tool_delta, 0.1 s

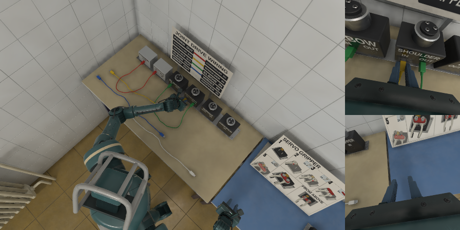R 358 1332 15, 48 71 51, 73 0 -69, 30. L 119 1409 637, 47 73 50, 73 1 -69, 15. Base. Camera 2262, 3 93 35, 100 -3 0

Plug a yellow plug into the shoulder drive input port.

R500500500 L501500502500500500485 B500500500
